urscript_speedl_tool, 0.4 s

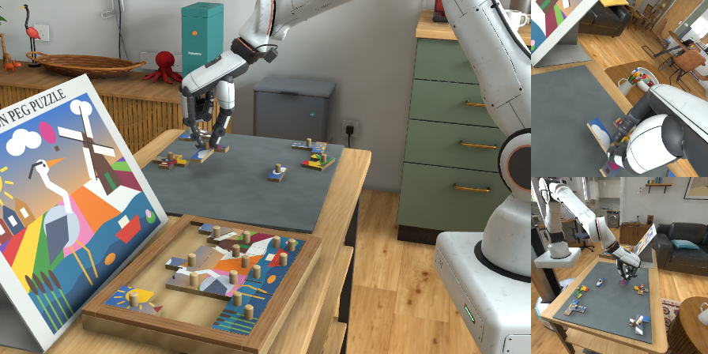R -113 463 1388, -1 100 1, -99 0 -15, 0, tips 21 52 177, 23 81 179, 9 62 96, -14 59 85, -31 57 77. Base. Camera 1301, 1 37 93, 100 -3 0

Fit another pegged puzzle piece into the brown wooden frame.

speedl(in_tool([0.268, 0.072, -0.003, -0.02, 0.01, 0.04]), a=5)
rq_move(255)
set_thumb([0.000, 0.000, 0.000])
set_index([0.000, 0.000, 0.000])
set_middle([0.000, 0.000, 0.000])
set_ring([0.000, 0.000, 0.000])
set_little([0.000, 0.000, 0.000])
set_base([0.000, 0.000, 0.000])
